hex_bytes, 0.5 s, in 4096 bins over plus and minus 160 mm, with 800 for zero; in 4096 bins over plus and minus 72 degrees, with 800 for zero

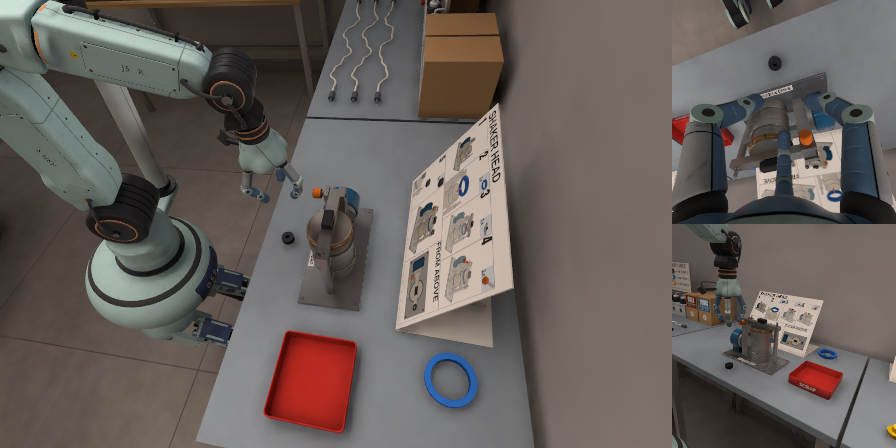R -169 536 484, 7 100 2, 84 -7 54, 54, tips 0 -35 146, 30 18 147, -30 18 146. Camera 731, -8 81 58, 100 9 0

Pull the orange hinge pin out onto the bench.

7299B07257EB7E0A4D9F4800800800800800800800800800
